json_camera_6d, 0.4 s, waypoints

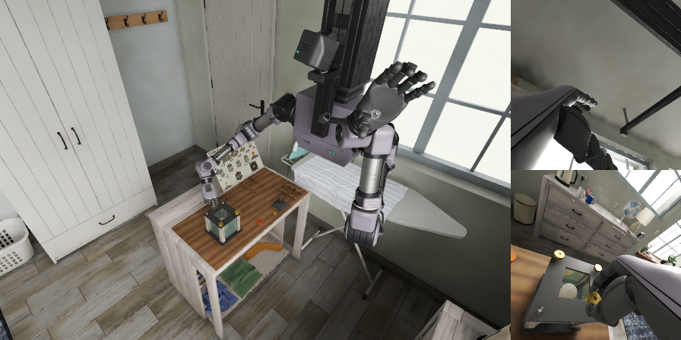R -234 196 1575, -1 80 60, 38 56 -73, 16, tips 15 31 124, 22 62 125, 5 63 125, -12 42 56, -28 40 51. L 213 -113 471, -27 36 -89, -38 81 45, 96, tips 15 12 123, 26 -105 124, 5 -106 125, -16 -106 122, -40 -102 103. Base. Camera 1322, 0 -79 -61
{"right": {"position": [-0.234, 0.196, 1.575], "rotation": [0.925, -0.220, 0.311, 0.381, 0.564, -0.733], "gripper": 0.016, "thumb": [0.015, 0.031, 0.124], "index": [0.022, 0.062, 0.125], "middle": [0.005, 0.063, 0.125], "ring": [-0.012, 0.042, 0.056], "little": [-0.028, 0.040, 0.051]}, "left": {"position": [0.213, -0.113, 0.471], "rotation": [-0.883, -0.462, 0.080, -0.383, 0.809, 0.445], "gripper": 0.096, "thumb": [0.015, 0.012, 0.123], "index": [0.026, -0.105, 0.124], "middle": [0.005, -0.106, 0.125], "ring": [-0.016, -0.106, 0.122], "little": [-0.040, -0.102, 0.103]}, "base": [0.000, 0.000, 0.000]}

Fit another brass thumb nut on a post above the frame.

{"right": {"position": [-0.269, 0.215, 1.561], "rotation": [0.568, -0.498, 0.656, 0.823, 0.347, -0.449], "gripper": 0.001, "thumb": [0.017, 0.050, 0.118], "index": [0.021, 0.052, 0.122], "middle": [0.005, 0.054, 0.121], "ring": [-0.012, 0.043, 0.056], "little": [-0.027, 0.039, 0.052]}, "left": {"position": [0.213, -0.113, 0.471], "rotation": [-0.883, -0.463, 0.082, -0.383, 0.809, 0.446], "gripper": 0.096, "thumb": [0.015, 0.012, 0.123], "index": [0.026, -0.105, 0.124], "middle": [0.005, -0.106, 0.125], "ring": [-0.016, -0.106, 0.122], "little": [-0.040, -0.102, 0.103]}, "base": [0.000, 0.000, 0.000]}
